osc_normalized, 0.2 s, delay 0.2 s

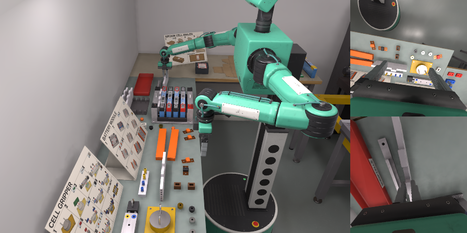R 582 -664 109, -1 -1 -100, -100 8 1, 13. L 354 504 352, 0 0 -100, 0 100 0, 110. Base. Camera 449 1378 1056, 2 -84 -55, -100 -3 1

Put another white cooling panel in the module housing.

[-0.010, 0.053, 0.310, 0.000, 0.000, 0.000, 1.00, 0.000, 0.000, 0.000, 0.000, 0.000, 0.000, -1.00, 0.000, 0.000, 0.000]
